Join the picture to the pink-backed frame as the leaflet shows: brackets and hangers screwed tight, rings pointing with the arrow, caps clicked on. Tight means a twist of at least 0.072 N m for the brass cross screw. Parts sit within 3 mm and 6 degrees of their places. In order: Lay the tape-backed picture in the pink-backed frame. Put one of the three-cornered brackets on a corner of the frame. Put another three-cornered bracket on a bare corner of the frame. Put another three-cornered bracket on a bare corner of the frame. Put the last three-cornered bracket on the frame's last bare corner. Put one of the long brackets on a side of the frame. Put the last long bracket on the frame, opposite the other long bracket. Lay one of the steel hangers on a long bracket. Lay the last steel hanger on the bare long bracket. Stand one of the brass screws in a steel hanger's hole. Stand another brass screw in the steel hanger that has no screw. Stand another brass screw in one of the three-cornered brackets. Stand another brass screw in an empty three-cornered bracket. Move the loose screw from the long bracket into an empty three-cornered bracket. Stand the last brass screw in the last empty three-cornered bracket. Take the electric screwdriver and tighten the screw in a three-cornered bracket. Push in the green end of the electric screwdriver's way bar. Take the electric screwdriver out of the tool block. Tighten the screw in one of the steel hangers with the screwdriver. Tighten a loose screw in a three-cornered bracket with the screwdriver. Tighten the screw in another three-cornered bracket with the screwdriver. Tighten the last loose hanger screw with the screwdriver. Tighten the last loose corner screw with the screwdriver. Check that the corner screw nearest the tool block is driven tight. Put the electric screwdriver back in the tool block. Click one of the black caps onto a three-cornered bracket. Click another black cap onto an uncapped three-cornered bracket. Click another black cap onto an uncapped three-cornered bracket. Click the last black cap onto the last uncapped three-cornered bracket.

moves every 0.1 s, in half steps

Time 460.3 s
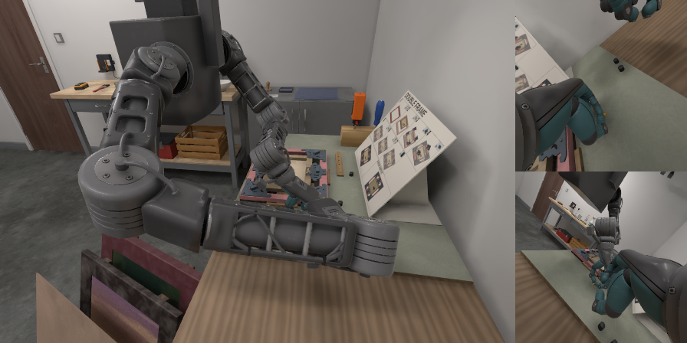C531 R526610361492591540484459590009t517529606i517565608m506543574r490540566e453551324 L526633396499600500404499529000t518462606i519448607m507456567r490458560e511590495

L500502500
L500504500e509494501
L500506500e514488500
L500508500e514488500
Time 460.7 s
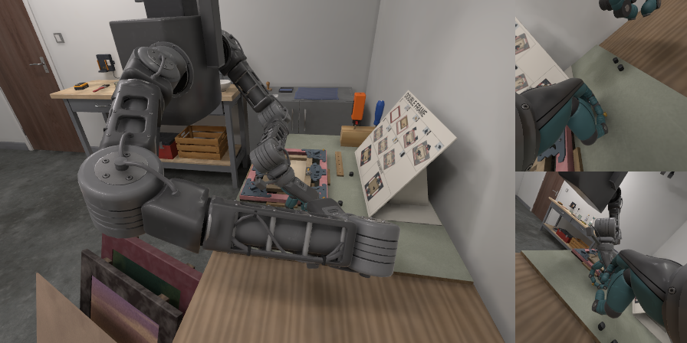C531 R526609361492591540484459590009t517529606i517565608m506543574r490540566e453551324 L526633396499600500404499529000t518462606i519448607m507456567r490458560e512589495

L500510500e512490501
L500512500e512490501
L500512500e510490500
L500510500e510490500
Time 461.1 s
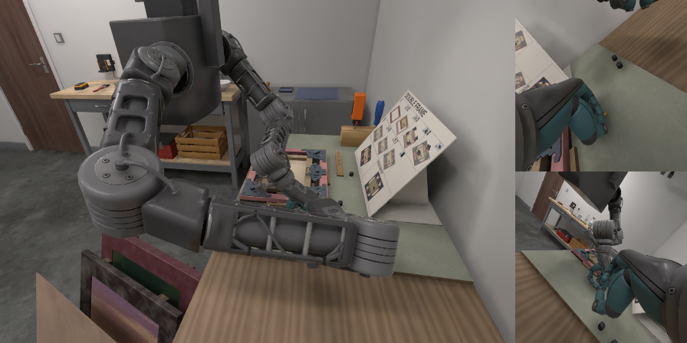C531 R526609361492591540484459590009t517529606i517565608m506543574r490540566e453551324 L526636396499600500404499528000t518462606i519448607m507456567r490458560e515587495

L500508500e508492498
L500508500
L500500500
hold
